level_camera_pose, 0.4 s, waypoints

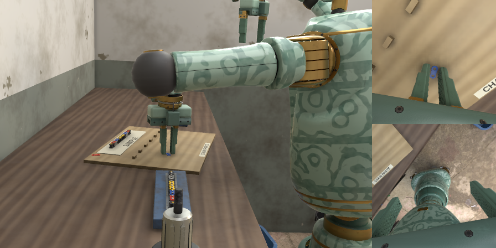R 212 33 1344, 0 100 0, 59 0 81, 110. L -34 332 1079, 0 100 0, 95 0 30, 15. Camera 1205, 1 23 97, 100 -5 0
R553508586500600500559500581110 L491583520500600500595500530015

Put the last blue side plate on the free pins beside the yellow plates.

L492584520500600500595500530009
